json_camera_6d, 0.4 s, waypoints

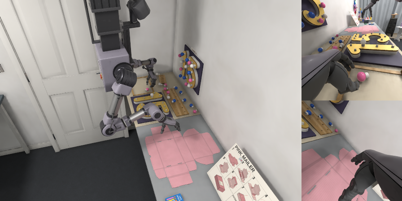R 133 209 1512, 6 84 54, 92 -25 29, 96, tips 15 -12 123, 26 105 124, 5 106 125, -16 106 122, -40 102 103. L -14 -157 2143, -32 90 29, -71 -43 56, 40, tips 15 -19 124, 23 -75 125, 5 -75 126, -11 -40 66, -27 -38 60. Base. Camera 2082, -2 -78 -63
{"right": {"position": [0.133, 0.209, 1.512], "rotation": [-0.383, -0.484, 0.787, 0.922, -0.254, 0.292], "gripper": 0.096, "thumb": [0.015, -0.012, 0.123], "index": [0.026, 0.105, 0.124], "middle": [0.005, 0.106, 0.125], "ring": [-0.016, 0.106, 0.122], "little": [-0.040, 0.102, 0.103]}, "left": {"position": [-0.014, -0.157, 2.143], "rotation": [-0.629, 0.023, -0.777, -0.706, -0.434, 0.559], "gripper": 0.040, "thumb": [0.015, -0.019, 0.124], "index": [0.023, -0.075, 0.125], "middle": [0.005, -0.075, 0.126], "ring": [-0.011, -0.040, 0.066], "little": [-0.027, -0.038, 0.060]}, "base": [0.000, 0.000, 0.000]}

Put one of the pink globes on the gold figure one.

{"right": {"position": [0.133, 0.208, 1.512], "rotation": [-0.383, -0.484, 0.787, 0.922, -0.254, 0.292], "gripper": 0.096, "thumb": [0.015, -0.012, 0.123], "index": [0.026, 0.105, 0.124], "middle": [0.005, 0.106, 0.125], "ring": [-0.016, 0.106, 0.122], "little": [-0.040, 0.102, 0.103]}, "left": {"position": [-0.026, -0.137, 2.144], "rotation": [-0.628, 0.011, -0.778, -0.701, -0.441, 0.560], "gripper": 0.040, "thumb": [0.015, -0.019, 0.124], "index": [0.023, -0.075, 0.125], "middle": [0.005, -0.074, 0.125], "ring": [-0.011, -0.040, 0.066], "little": [-0.027, -0.038, 0.060]}, "base": [0.000, 0.000, 0.000]}
